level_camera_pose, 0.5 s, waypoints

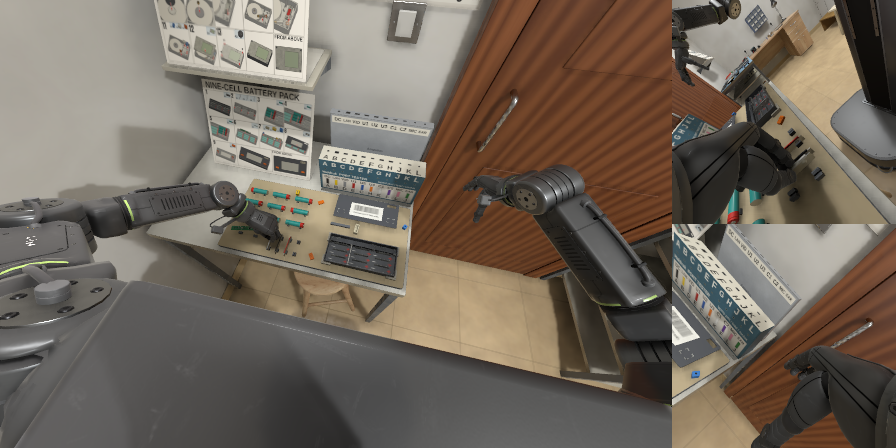R 356 481 341, 0 100 0, 7 0 100, 81, tips 13 -10 103, 18 89 104, 3 89 105, -11 90 102, -24 88 86. L -208 644 318, 0 100 0, -97 0 24, 0, tips 13 -34 104, 19 -44 105, 6 -44 105, -8 -34 50, -18 -33 45. Base. Head 12 60. Camera 696, 0 87 50, 100 0 0
R589620335500600500507500600081t500500500i500500500m500500500r500500500l500500500 L448661330500600500403500524000t500500500i500500500m500500500r500500500l500500500 B500500500 E500500

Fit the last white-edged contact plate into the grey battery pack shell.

L487657322500600500403500524000t502488495i499506498m498507496r500499498l500499498
